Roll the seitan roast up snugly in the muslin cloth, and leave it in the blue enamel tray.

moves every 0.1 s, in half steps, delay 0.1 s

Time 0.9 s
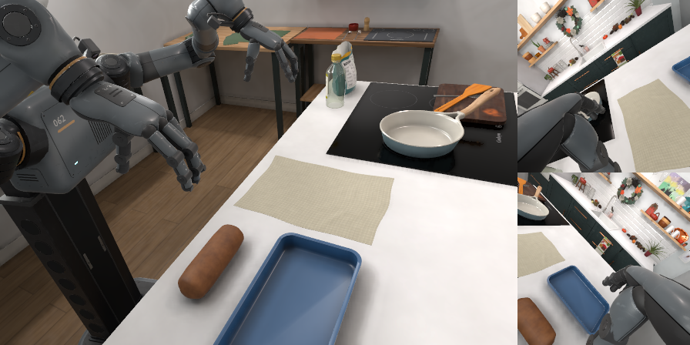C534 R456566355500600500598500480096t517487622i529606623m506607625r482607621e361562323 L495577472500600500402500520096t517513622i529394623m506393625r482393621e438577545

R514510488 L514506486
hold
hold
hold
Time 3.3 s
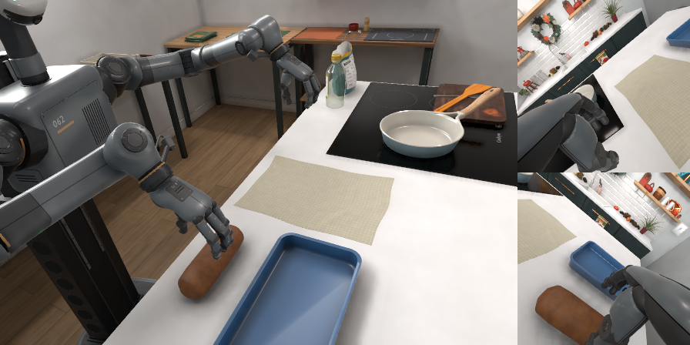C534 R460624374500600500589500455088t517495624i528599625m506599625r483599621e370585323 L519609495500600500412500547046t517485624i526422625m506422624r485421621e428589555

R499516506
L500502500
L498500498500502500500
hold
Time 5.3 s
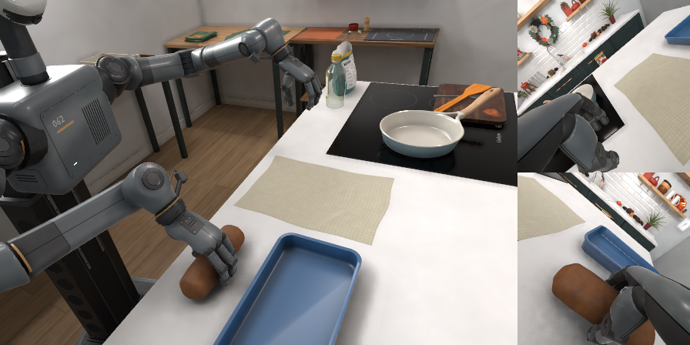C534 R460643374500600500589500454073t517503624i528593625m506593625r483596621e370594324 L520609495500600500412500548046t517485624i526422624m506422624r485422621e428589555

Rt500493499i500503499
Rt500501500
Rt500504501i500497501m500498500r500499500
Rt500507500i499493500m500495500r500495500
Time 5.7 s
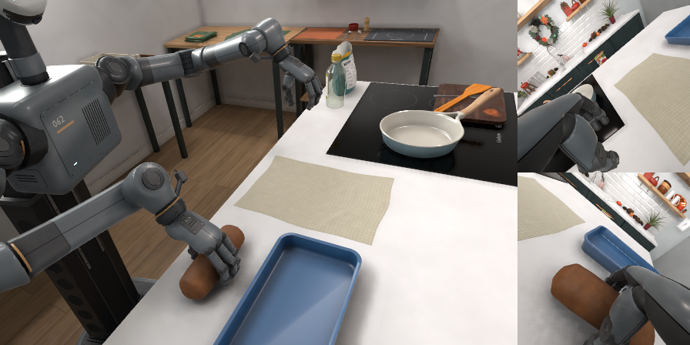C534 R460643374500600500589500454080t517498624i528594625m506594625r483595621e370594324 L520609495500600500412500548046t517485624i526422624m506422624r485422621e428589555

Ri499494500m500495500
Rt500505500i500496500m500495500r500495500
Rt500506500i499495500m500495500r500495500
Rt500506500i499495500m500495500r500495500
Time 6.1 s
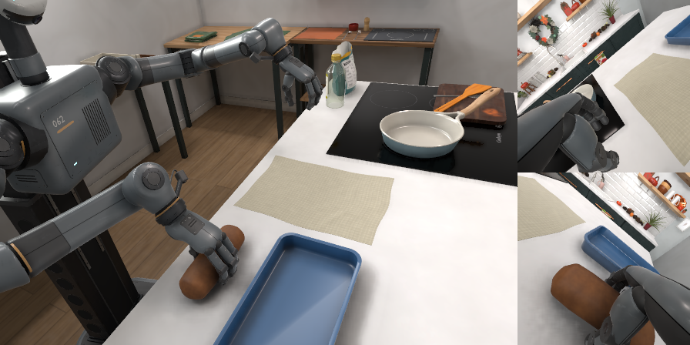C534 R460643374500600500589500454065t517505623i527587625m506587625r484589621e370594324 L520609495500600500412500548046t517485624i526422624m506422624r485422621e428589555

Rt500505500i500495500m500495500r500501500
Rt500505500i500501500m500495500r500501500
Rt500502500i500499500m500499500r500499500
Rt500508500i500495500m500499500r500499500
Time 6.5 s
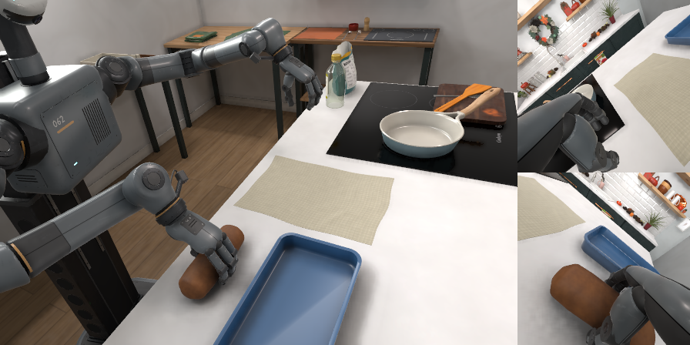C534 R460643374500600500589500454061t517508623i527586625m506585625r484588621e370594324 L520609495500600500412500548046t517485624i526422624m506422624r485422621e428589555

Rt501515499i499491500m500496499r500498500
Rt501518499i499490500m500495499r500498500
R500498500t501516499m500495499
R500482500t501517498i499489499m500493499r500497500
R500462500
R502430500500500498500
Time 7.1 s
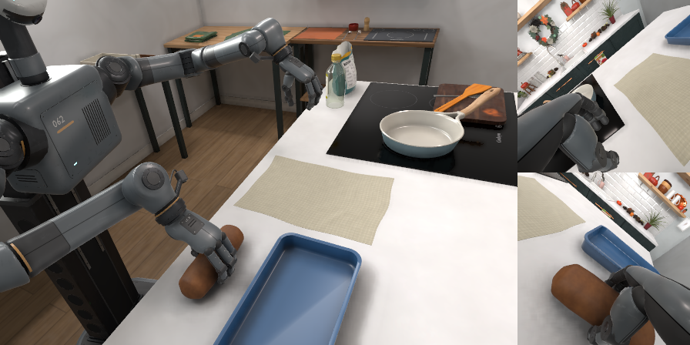C534 R460641374500600500589501454055t517512623i527583625m506584624r484587621e370593324 L520610495500600500412500548046t517485624i526422624m506422624r485422621e428589555

R502406502
R515402518
R537416536e568490517
R560446555e595504532
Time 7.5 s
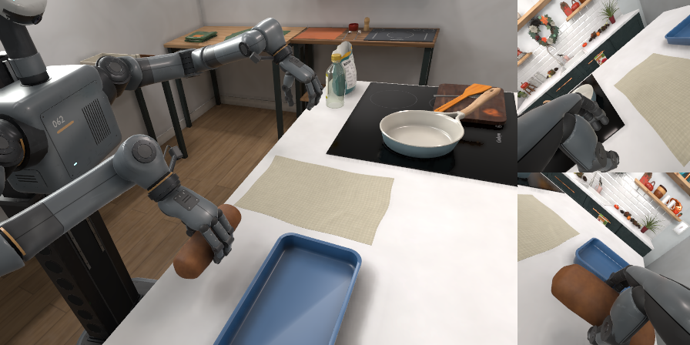C534 R464621378500600500589500454055t517512623i527583624m506583624r484586621e378588325 L519609495500600500412500548046t517485624i526422624m506422624r485422621e428589555

R574478566
R580494574500502500500
R580496574
R577496572
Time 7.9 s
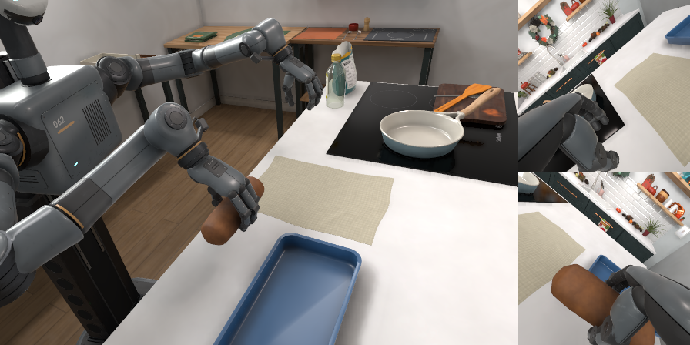C534 R481619393499600500588501453055t517512623i527583624m506583624r484586621e400592337 L520610495500600500412500548046t517485624i526422624m506422624r485422621e428589555

R579496572
R579496572
R579496572
R579496572e559482581
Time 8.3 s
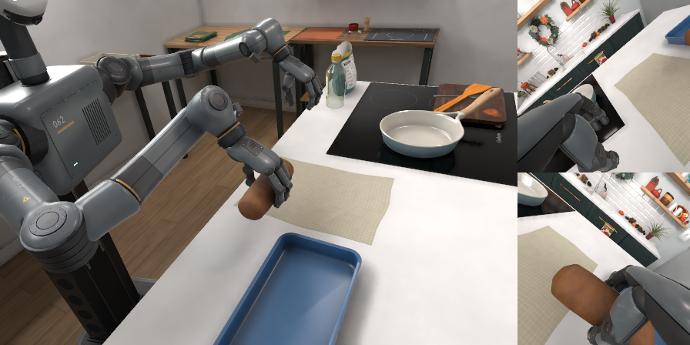C534 R496619407499600500588501453055t517512623i527583624m506583624r484586621e416591354 L520610495500600500412500548046t517485624i526422624m506422624r485422621e428589555

R579496572502502498500e554478588
R579496572e546476594
R577496570
R572506565
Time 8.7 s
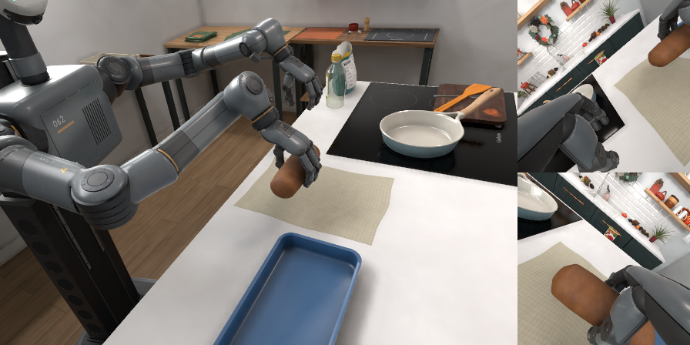C534 R513619422499600500588501452055t517512623i527583624m506583624r484586621e427586375 L520610495500600500412500548046t517485624i526422624m506422624r485422621e428589555

R565522558
R541532536
R516536511
R503526495
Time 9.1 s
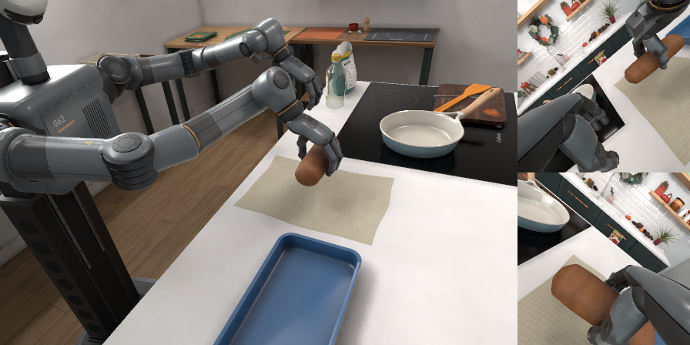C534 R525626433499600500588500452055t517512623i527583624m506583624r484586621e429586390 L520610496500600500412500548046t517485624i526422624m506422624r485422621e428589555

hold
hold
hold
hold
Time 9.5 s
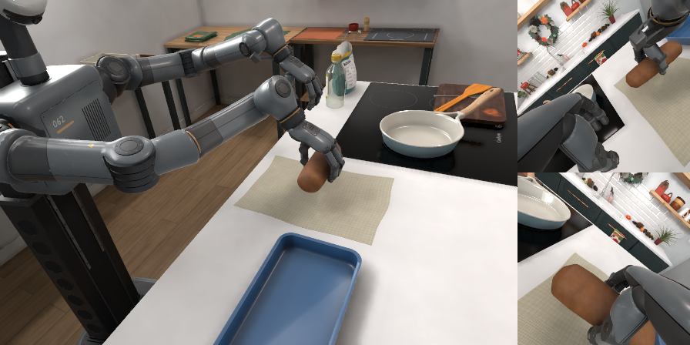C534 R525627432500600500588500452055t517512623i527583624m506583624r484586621e429587390 L520610495500600500412500548046t517485624i526422624m506422624r485422621e428589555

hold
hold
R495494497
R496494499
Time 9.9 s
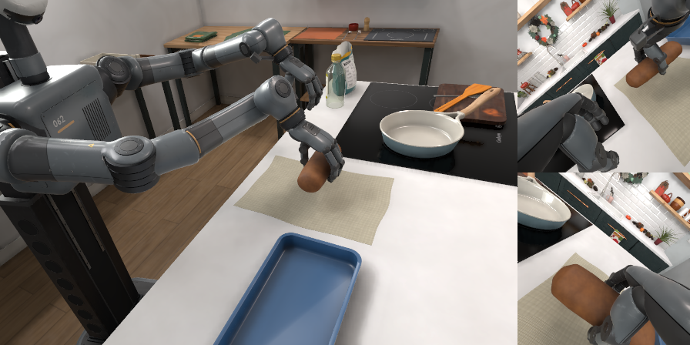C534 R525627432500600500588500452055t517512623i527583624m506583624r484586621e429587389 L520610495500600500412500548046t517485624i526422624m506422624r485422621e428589555

hold
hold
R498508502
R498524500
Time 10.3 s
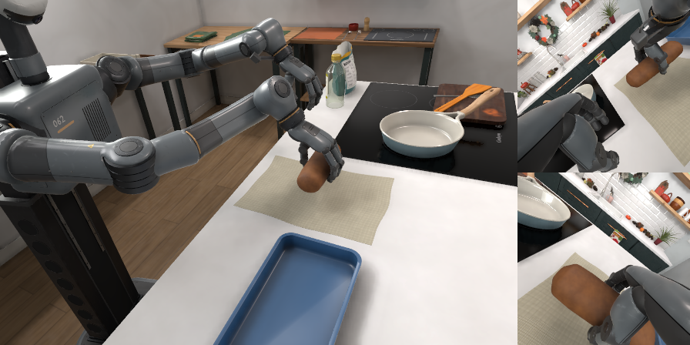C534 R525629432500600500588500452055t517512623i527583624m506583624r484586621e429587390 L520610495500600500412500548046t517485624i526422624m506422624r485422621e428589555

R498542500
R500548500
R500544502
R498536502t501512499i500493500m500496500e499510504
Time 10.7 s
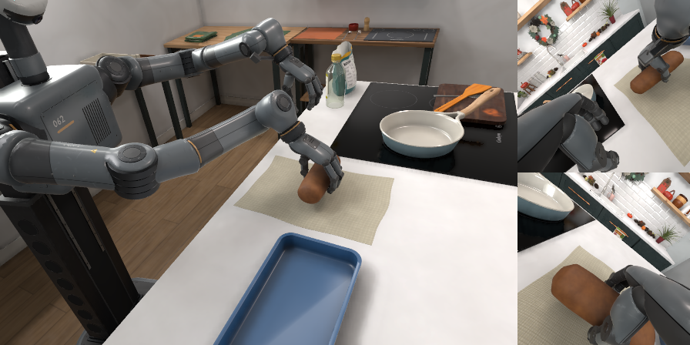C534 R525639432500600500588500452055t517512623i527583624m506583624r484586621e428592391 L520610495500600500412500548046t517485624i526422624m506422624r485422621e428589555

R498524500t500504500i500498500m500499500r500499500
R498512498t500499500i500501500m500501500r500501500
Rt500499500i500501500m500501500r500502500
R498498500t500499500i500501500m500502500r500503500
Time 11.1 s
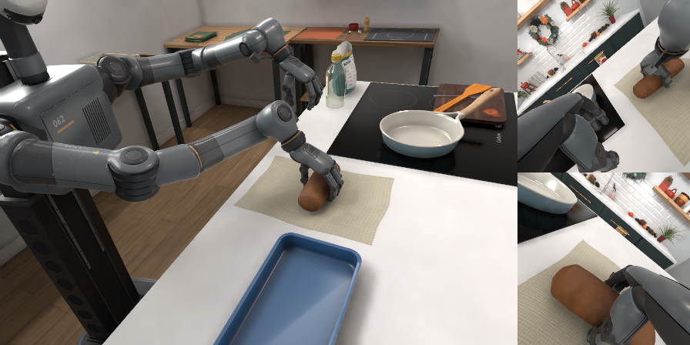C534 R525643433500600500588500452060t517509623i527585625m506585625r484588621e428593391 L520609495500600500412500548046t517485624i526422624m506422624r485422621e428589555

Rt500499500i500502500m500502500r500503500
Rt500495500i500505500m500506500r500505500
Rt500489500i501512500m500510500r499510500
Rt500488500i501509500r499508500
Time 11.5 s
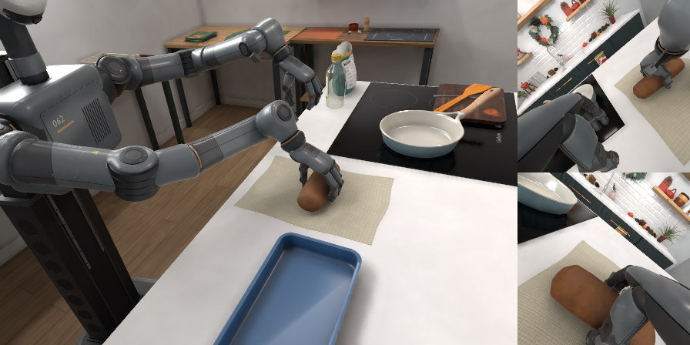C534 R525642433500600500588500452077t516500624i528594625m506593625r483596621e428593391 L520609495500600500412500548046t517485624i526422624m506422624r485422621e428589555

R498498500t500494500r500503500 L497502496
R500490500r500499500 L492506491
R500478500r500498500 L487514482
R500466498 L480520475
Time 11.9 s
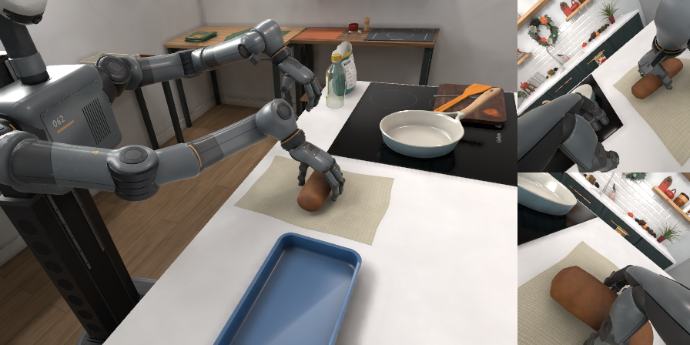C534 R525640433500600500588500452082t516497624i528596625m506596625r483597621e428592391 L518611493500600500412500548046t517485624i526422624m506422624r485422621e427590555

R496450499t500505500i500495500m500496500r500497500 L474526466
R489426498t500510500i499490500m500490500r501491500 L469532461
R471422497t500512500i499488500m500488500r501489500 L466540457
R434450491t500511500i499488500m500488500r501489500e493494432 L468542457
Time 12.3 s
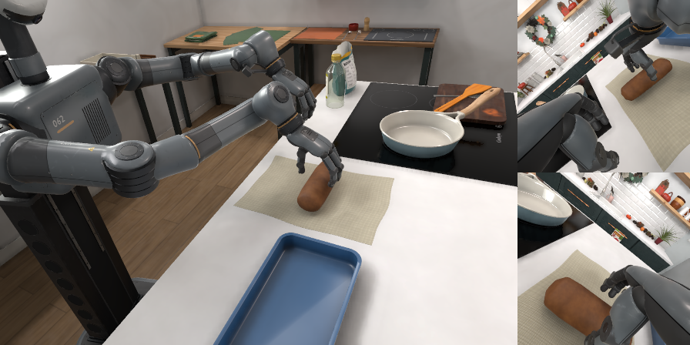C534 R522626432501600500588500452064t517506624i527587625m506587625r484588621e428588386 L512618485500600500412500548046t517485624i526422624m506422624r485422621e426593555

R404480486t500501500i500499500m500499500r501493500e481514414 L471546460
R391496482t500506500i500497500m500499500r501493500e474526417 L476550466
R389502482t500502500i500496500m500496500r500497500e471526428 L481552473
R388506485t500504500m500495500r500497500 L486552478500500502500
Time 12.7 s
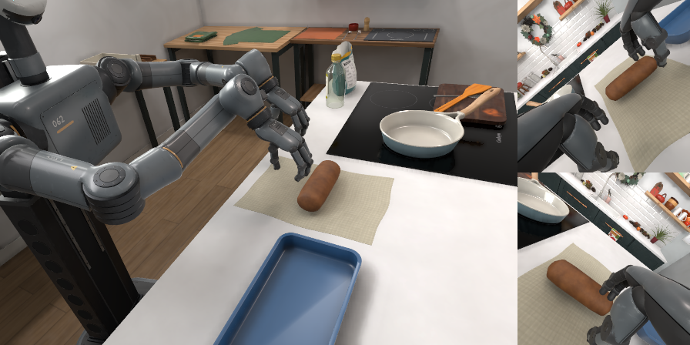C534 R497624428501600500588499452051t517512624i527579625m506580625r485579621e423592368 L507630477500600500412500548046t517485624i526422624m506422624r485422621e425598554

R396514487t500501500i500499500m500499500 L491552483
R411536489t501509499i500496499m500499499 L494546487
R436558491t500502500i500499500m500499500 L494536489
R467572496501500506500t500505500i500496500m500497500 L497528492e500504498
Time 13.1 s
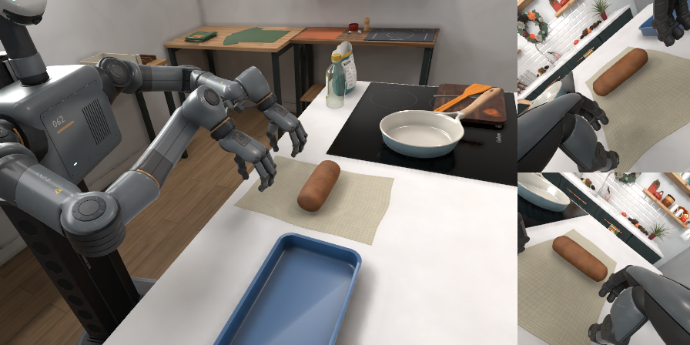C534 R481630426501600500588499452043t517518623i526577624m506579624r485578621e416599359 L505639474499600500412499548046t517485624i526422624m506422624r485422621e425603553

R490570500t500498500i500501500m500499500 L497522496e500502498
R500552502 L500518500
R500536500i500502500 L500518500500500502500
R498528500 L500516500
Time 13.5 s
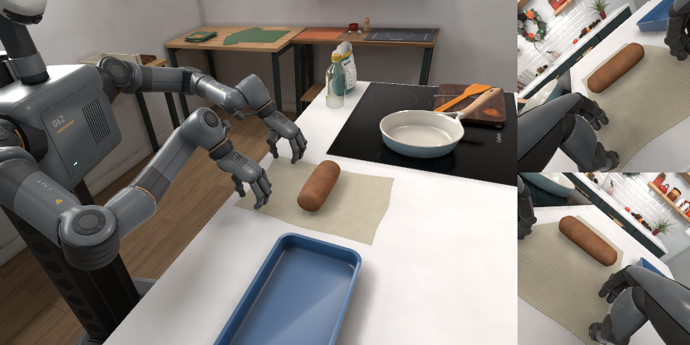C534 R480642426499600501588502452045t517516623i526577624m506578624r485578621e414604358 L505643474499600500412499548046t517485624i526422624m506422624r485422621e424604552

R500522500 L500512500
hold
hold
Rm500501501
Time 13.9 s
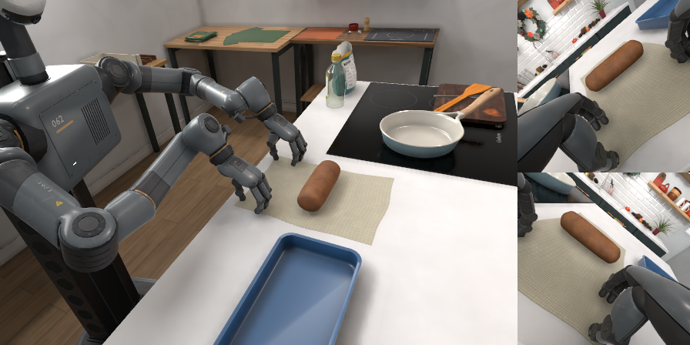C534 R480644426499600501588501452045t517516623i526577624m506577624r485578621e413605359 L505644474499600501412499548046t517485624i526422624m506422624r485422621e424605552

R500506498
Rt500504500i500496500m500497500r500495500 Lt500495500i500504500m500504500r500505500
R502506498t500505500m500496500 L502506500
R504504497i500495500m500496500r500495500 Lt500495500i500504500m500504500r500505500
R504504497t500504500i500496500m500496500r500494500 L502506500t500496500i500504500m500504500r500505500
R504504497t500504500i500496500m500496500r501494500 L504506499t500496500i500504500m500504500r500505500
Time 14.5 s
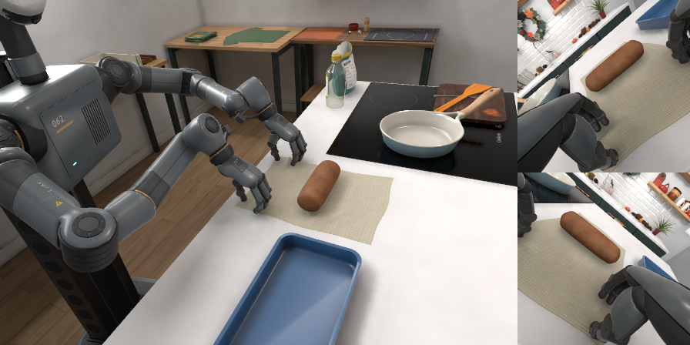C534 R480644426499600501588501453037t517520623i526573624m506574624r485573621e413605358 L505644474499600500412499548038t517481624i526426624m506426624r485427621e424605552

R504504497i500496500m500496500r501494500 L506506499t500496500i500504500m500504500r500505500
R506504497t500504500i500496500m500496500r501494500e501494496 Lt500495500i500504501m500504501r500505500
R506506497t500504500i500496500m500496500r501494500 L504506499t500495500i500504501m500504501r500505500
R506504497t500504500i500496500m500496500r501494500 L506506499t500495500i500505500m500505500r500505500
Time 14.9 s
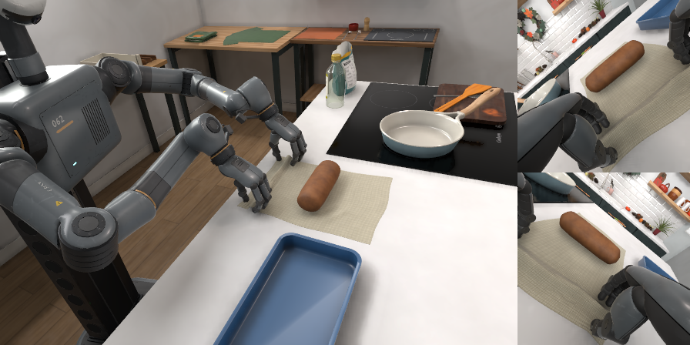C534 R481644426499600501588501452028t517524623i525569624m506568624r486564621e414604358 L506644473499600500412499548028t517476624i526430625m506432625r486434621e425605551

R504504497t500504500i500496500m500496500r501494500 L506508499t500495500i499507500m500506500r500506500
R504506497t500504500i500496500m500496500r501494500 L504508499t500495500i499507500m500505500r500506500
R503506495t500504500i500496500m500496500r501494499 L502508500t500495500i499507500m500505500r501506500
R503506495t500504500i500496500m500496500r501494499 L504508499t500495500i499508500m500506500r501506500
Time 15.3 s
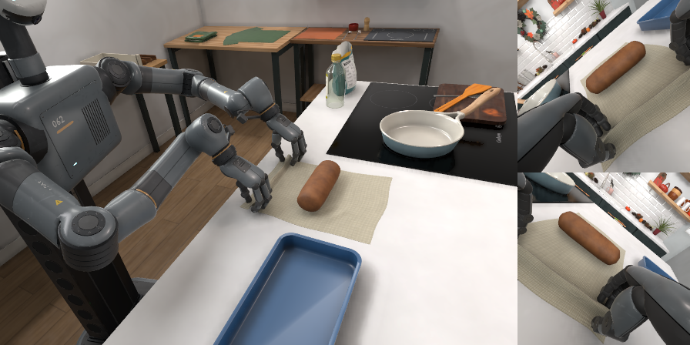C534 R482644425499600501588501453020t517527624i525565625m506564624r487557621e414604358 L507644473499600500412499548017t517471624i525437625m506437625r486441621e426605551

R506506497t500505500i500495500m500496500r501494500 Lt500495500i499508499m500506500r501506500
R506506497t500505500i500495500m500496500 L504508501t500495500i499508499m500506500r501506500
R504506497t500505500i500495500m500496500r500495500 L504508501t500494500i499508499m500506500r501506500
R504506497t500505500i499495500m500496500 L504508501t500494500m500506500r500505499
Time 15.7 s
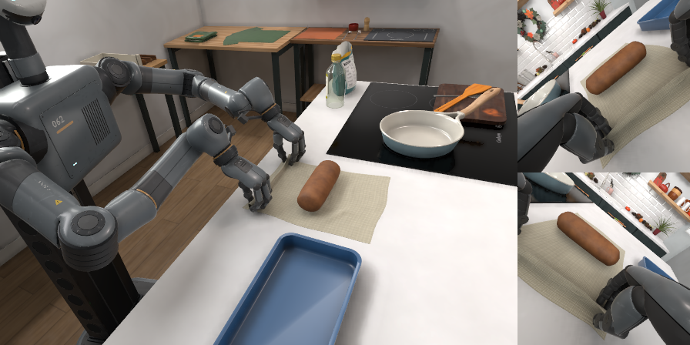C534 R483644425499600501588501452010t517533624i525560625m506559624r487550621e414604358 L508644472499600500412499548004t517465624i524444625m506445625r487448621e426605550

R505506495t500505500i499494500m500496500 L504508501t500494500i499507499m500506500
Rt500505500i499494500m500496500 L504508501t500493500m500506500
R504506497t500505500i499493500m500495500 L504508501t500494498m500502499r500501500
R504506497t500505500i499493499m500495500 L504508501t501487496i499508497m500504498
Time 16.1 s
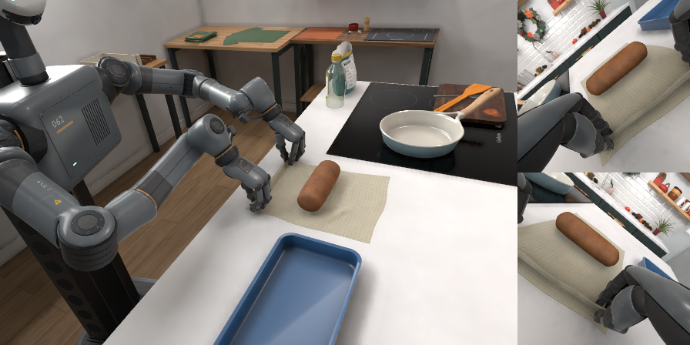C534 R484644424499600501588501452000t517538624i524554626m506553625r487547621e414603358 L508644472499600500412499548000t517464625i524448625m506450626r487452621e427605549

Rt500506500m500495500 Lt501485496i499509497m500505498
R502504498t500504499i500496499m500499500 L504504501t501486496
R502500498t501510497i499493498m500497499 L504496499
R504494497t501513496i499491497m500495498 L506486499
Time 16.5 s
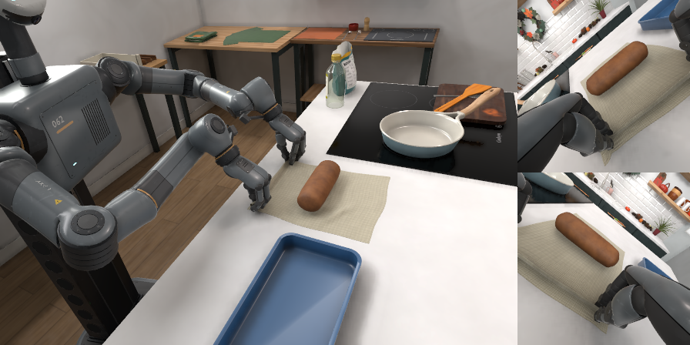C534 R484644424499600501588501453000t517538625i524553626m506552626r487547621e414603358 L509644472499600501412498548000t517463625i524448625m506450626r487453621e428605549

R504484497 L506472497
R504476497 L503468495
R504474499 L501480496
R504478499
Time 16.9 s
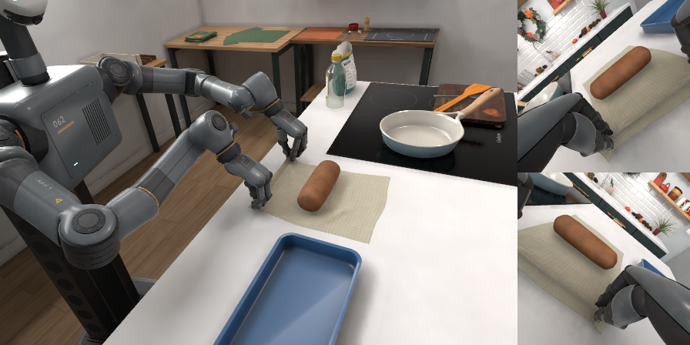C534 R485640424499600501588502452000t516538625i524552625m506551626r487547621e415602358 L510639471498600501412498548000t517463625i524448625m506450626r487453621e429604548

R504488499
hold
L500498500
R498500500
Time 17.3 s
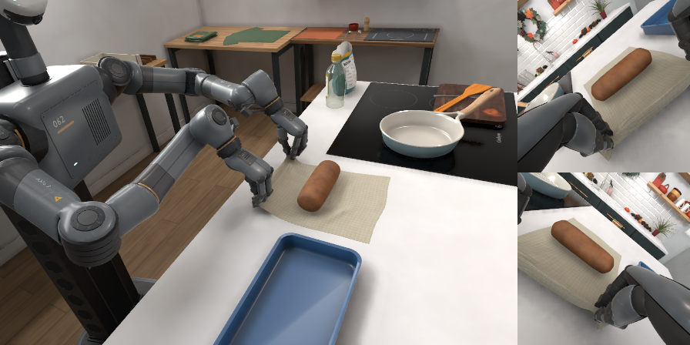C534 R486638424499600501588502452000t516538625i524552625m506551626r487547621e415601358 L510639471498600501412498548000t517463625i524448625m506450626r487453621e429604548

hold
hold
R500502502
hold
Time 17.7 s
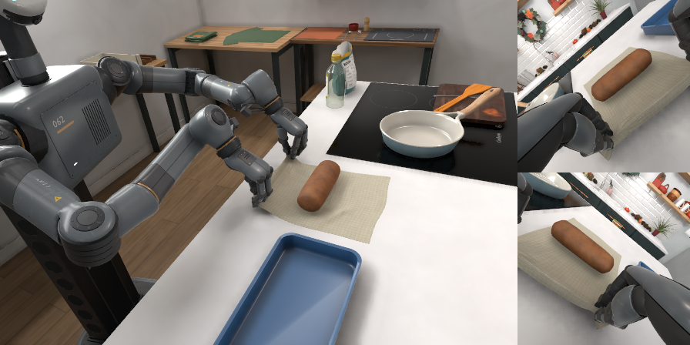C534 R486638424499600501588502452000t516538625i524552625m506551626r487547621e415601358 L510638471498600501412498548000t517463625i524448625m506450626r487453621e429603548

hold
hold
R511486494 L511486494
R524472486 L526470485
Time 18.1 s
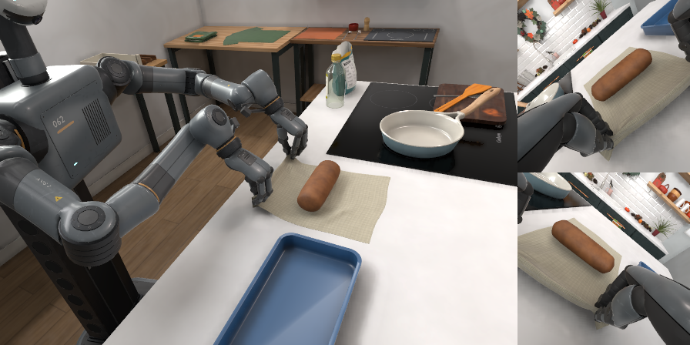C534 R487636423499600501588501453000t516538625i524552625m506551626r487547621e415601359 L512636470498600500412498548000t517463625i524449625m506450626r487453621e430603547

R542456475e512468500 L544454474
R559446466 L561446465
R571446462 L572444459502500498500
R574454459 L578454458
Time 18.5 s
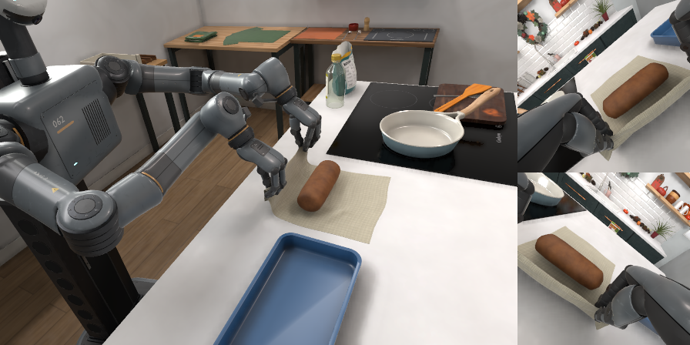C534 R498627417498600501588502452000t516538625i524552625m506551626r487547621e418594359 L523627464498600501412498548000t517463625i524449625m506450626r487453621e440599536

R576474459 L578476458
R574496459 L576498459
R565516465 L567518462
R554526471e509494517 L554526471
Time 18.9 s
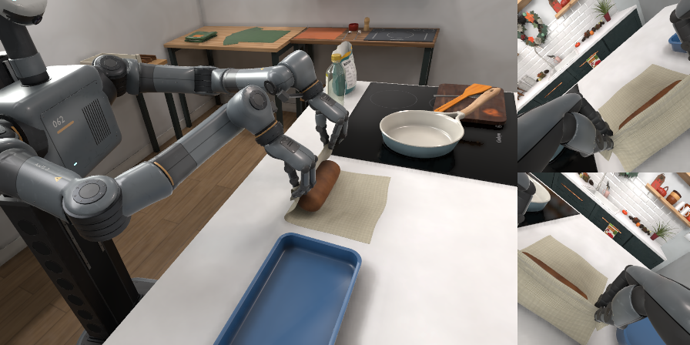C534 R516626408498600501588502452000t516538625i524552625m506551626r487547621e422590364 L541626454498600501412498548000t517463625i524449625m506450626r487453621e448594518

R539530477 L539530479
R526526485m500496498 L528528485
R515520491t501506498i500498499m500502499r499506501 L519520491t501493497i500502499m500498499r499494501
R511510492t500494499i501510501m500512500r499511501 L513510494t500505499i501490501m500487500r499489501
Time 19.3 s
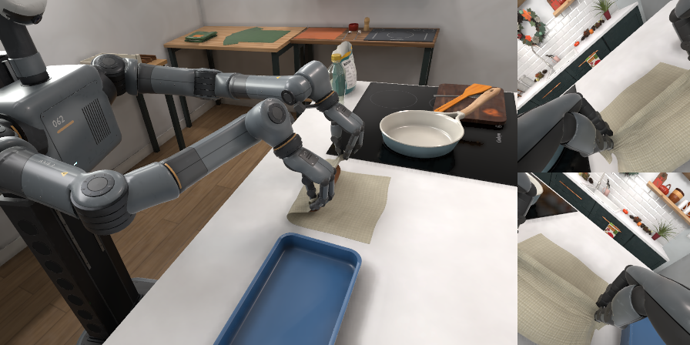C534 R521630405498600501588502452000t516538625i524552625m506552625r487549621e423590366 L546631451498600501412498548000t517463625i524449625m506450626r487451621e450593509

R511506494t500486499i501513499m500517499r498519500 L511508494t500513499i501487500m500485500r498478502
R509506494t501485499i502519499m500515499r499514500 L511508494t500514499i502480499m500483500r499484500
R510506496t500490500i501510498r499508499 L511506496t500510499i501490498m500490499r499490499
R511506494i501508499r499506500 L511504494t500504500i501492499r500496499
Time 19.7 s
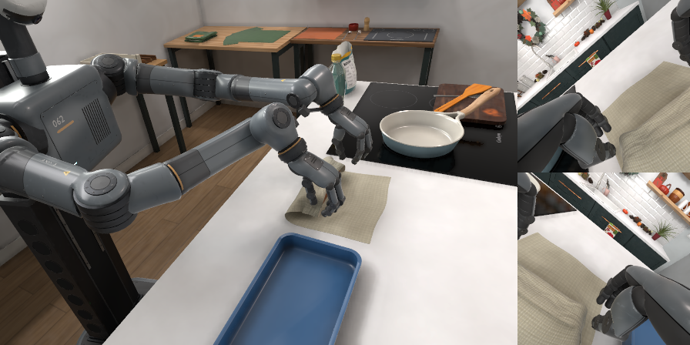C534 R523632403499600501588502452027t517524624i525567625m506569624r486566621e423591368 L549632450499600501412498548027t517476624i525433625m506432625r486432622e451593505

R517502491t500499500i500503500 L520498488
R520494486r500503500 L528488485i500498500
R522474488 L524460486
R517452491t500498500i500502500m500502500r500502500 L511434494t500501500i500498500m500498500r500498500
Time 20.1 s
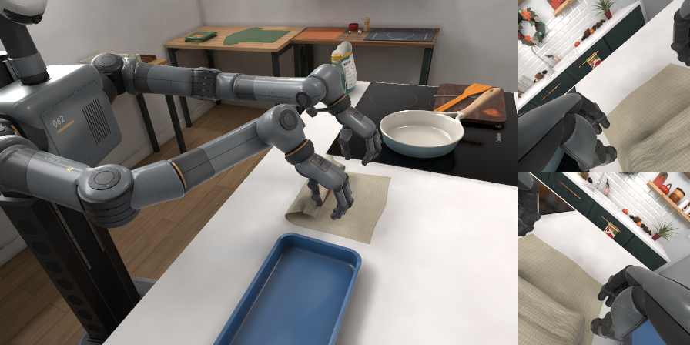C534 R528629401499600501588502452030t517523624i526570625m506570624r485570621e425589370 L554627447498600501412498548030t517477624i526430625m506430625r485429621e452587495

R500430500t500492500i501507500m500508500r499508500 L489424516500506498500t500507500i501493500m500492500r499493500
R479424510t500487500i501513500m500513500r499512500 L469432544500514500500t500513500i501487500m500487500r499488500
R452440530498500498500t500484500i501516500m500516500r499514500e491482471 L449454570500522500500t500516500i501484500m500484500r499486500e495514612
R427466549497500496500t500483500i502517500m500517500r499516500e485498460 L435474582498528500500t500518500i502483500m500483500r499484500e480522629
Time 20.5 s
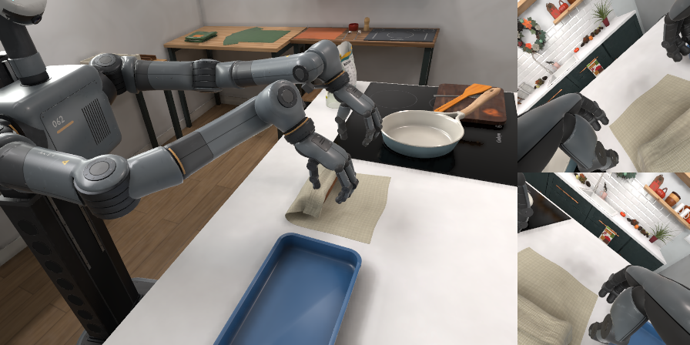C534 R523616403500600500588501452055t517511624i527583625m506583624r484582621e424584368 L548615455500600501417499556055t517489624i527417625m506417625r484418622e452585509

R417486559494500489500t500482499i501514500m500517500r499516500e484514464 L429484585498530500500t500518500i501486500m500483500r498482500
R416494567491500481500t500485499i501511500m500515500r499513499e488516476 L427484585500530500500t500517498i502484499m500483500r498482499
R419500575486500476500m500509500r499510500 L429484583500530502500t501512498i501488499m500487500r499489499
R422502578483500472500i500503500 L436486578500528502500i501493499r499493499
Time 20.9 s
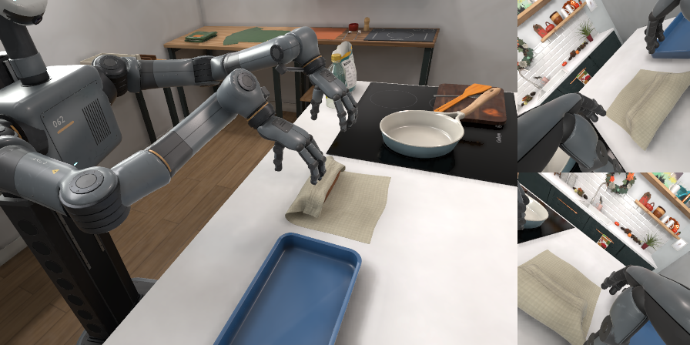C534 R504613419516598492587482453093t517491623i528600625m506603624r482602621e421587362 L532611475501600500434500575096t517511622i529395624m506394625r482396621e444589533

R425504582485500470500i500503500 L450490561500522502500t500503499
R426506580485500470500 L465494543500514502500r500498500
R428506575485498472500e515508538 L481496521500508502500
R434504568486498476500e515504542
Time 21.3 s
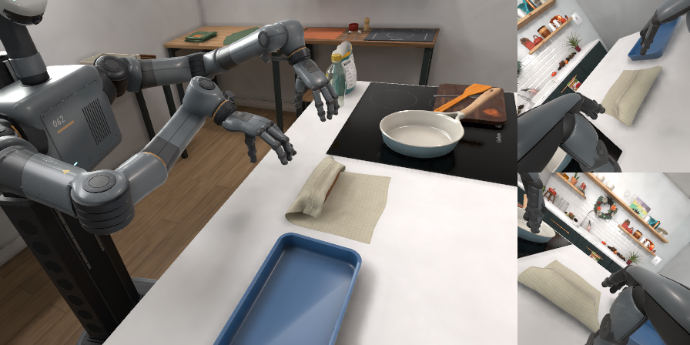C534 R491614434535592482581461457095t517491623i529603625m506603624r482603621e423590368 L525609482501600500441500580096t517513622i529394624m506393625r482393621e439590542

R450504553489500482500e513506538 L500502500
R466504538492500487500e509504531
R483502519495500493500e505502515
R495500505e503498508
